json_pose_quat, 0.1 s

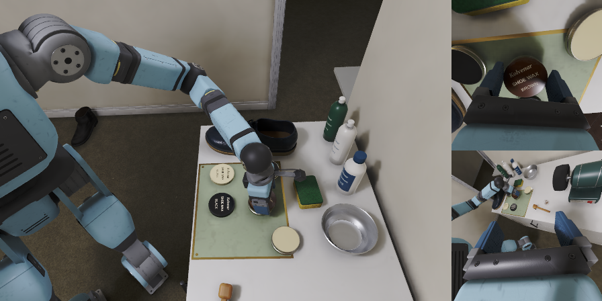R 564 -48 421, 13 88 -47, 89 -31 -34, 94. L 460 513 48, 15 9 -98, 49 -87 0, 77. Camera 718 160 781, -49 42 -77, 70 71 -6
{"right": {"position": [0.564, -0.048, 0.421], "rotation": [0.408, -0.745, -0.423, -0.317], "gripper": 0.094}, "left": {"position": [0.460, 0.513, 0.048], "rotation": [0.022, -0.964, -0.252, -0.085], "gripper": 0.077}}

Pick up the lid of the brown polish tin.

{"left": {"position": [0.459, 0.512, 0.042], "gripper": 0.066}}
